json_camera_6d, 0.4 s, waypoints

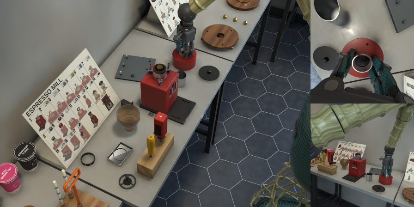R 144 -257 2040, 0 65 76, -53 -64 56, 50. Base. Camera 1452, 0 -66 -75
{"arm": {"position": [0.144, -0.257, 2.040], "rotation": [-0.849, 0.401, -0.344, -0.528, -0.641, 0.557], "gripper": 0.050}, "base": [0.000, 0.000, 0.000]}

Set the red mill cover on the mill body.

{"arm": {"position": [0.117, -0.304, 1.900], "rotation": [-0.978, 0.157, -0.141, -0.211, -0.740, 0.639], "gripper": 0.041}, "base": [0.000, 0.000, 0.000]}
